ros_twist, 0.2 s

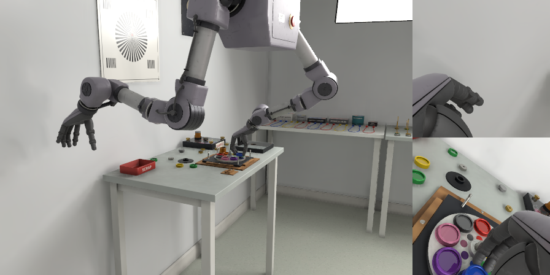R 258 -378 56, 1 0 -100, 99 -10 1, 30, tips 15 24 125, 22 69 125, 5 69 126, -12 42 58, -28 39 53. L 511 317 190, 0 0 -100, -100 0 0, 96, tips 15 12 123, 26 -105 124, 5 -106 125, -16 -106 122, -40 -102 103. Base. Camera -474 1054 434, 53 -83 -19, -84 -54 0

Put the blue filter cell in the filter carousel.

right_twist: {linear: {x: -0.002, y: 0.004, z: -0.040}, angular: {x: 0.00, y: 0.00, z: 0.00}}
right_gripper: {position: 0.015}
right_thumb: {thumb_x: 0.000, thumb_y: 0.000, thumb_z: 0.000}
right_index: {index_x: 0.000, index_y: 0.000, index_z: 0.000}
right_middle: {middle_x: 0.000, middle_y: 0.000, middle_z: 0.000}
right_ring: {ring_x: 0.000, ring_y: 0.000, ring_z: 0.000}
right_little: {little_x: 0.000, little_y: 0.000, little_z: 0.000}
left_twist: {linear: {x: 0.000, y: 0.000, z: 0.000}, angular: {x: 0.00, y: 0.00, z: 0.00}}
left_gripper: {position: 0.096}
left_thumb: {thumb_x: 0.000, thumb_y: 0.000, thumb_z: 0.000}
left_index: {index_x: 0.000, index_y: 0.000, index_z: 0.000}
left_middle: {middle_x: 0.000, middle_y: 0.000, middle_z: 0.000}
left_ring: {ring_x: 0.000, ring_y: 0.000, ring_z: 0.000}
left_little: {little_x: 0.000, little_y: 0.000, little_z: 0.000}
cmd_vel: {linear: {x: 0.000, y: 0.000}, angular: {z: 0.00}}
